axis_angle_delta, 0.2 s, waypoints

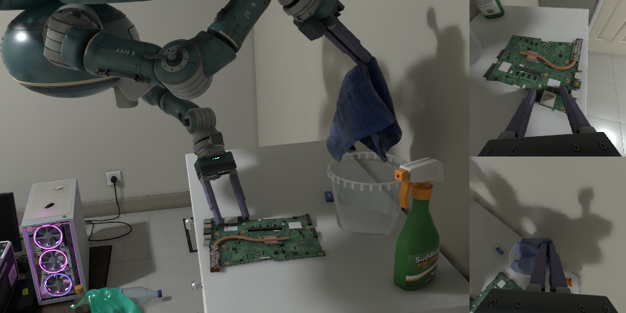R 538 -306 1302, 72 2 -70, 38 -85 36, 6. L 292 -223 968, 15 -64 -76, -97 -22 0, 50. Camera 124 -1236 1512, 16 91 -37, 98 -20 -6

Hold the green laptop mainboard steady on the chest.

right position: -0.2 0.1 -0.2; rotation: 0.53 0.52 -0.67 0.1; gripper: 0.4
left position: -0.5 0.9 -1.9; rotation: 0.96 0.28 0.09 2.8; gripper: 5.0
